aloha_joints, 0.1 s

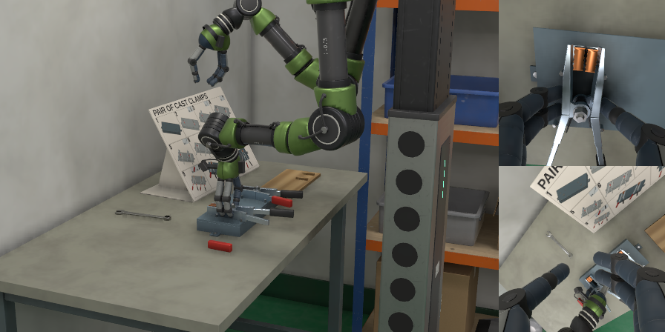R joints -15 6 131 22 -87 152, 507 -57 1168, 24 9 -97, -62 -75 -23, 27, tips 0 -23 146, 12 22 146, -12 21 146. L joints -11 -14 100 39 -82 98, 355 101 854, -4 2 -100, 0 -100 -2, 36, tips 0 26 145, 12 -27 146, -12 -27 147. Torso joints 772. Base. Camera -480 1904 1549, 38 -88 -28, -92 -40 0
[-0.188, -0.237, 1.740, 0.677, -1.428, 1.703, 0.28, 0.000, 0.026, 0.145, 0.012, -0.027, 0.146, -0.012, -0.027, 0.147, -0.269, 0.106, 2.280, 0.387, -1.516, 2.656, 0.22, 0.000, -0.023, 0.146, 0.012, 0.022, 0.146, -0.012, 0.021, 0.146, 0.772, 0.000, 0.000, 0.000]

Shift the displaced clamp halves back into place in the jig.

[-0.190, -0.235, 1.736, 0.676, -1.428, 1.704, 0.32, 0.000, 0.029, 0.145, 0.012, -0.029, 0.146, -0.012, -0.030, 0.147, -0.269, 0.106, 2.280, 0.387, -1.515, 2.655, 0.22, 0.000, -0.023, 0.146, 0.012, 0.021, 0.146, -0.012, 0.021, 0.146, 0.772, 0.000, 0.000, 0.000]
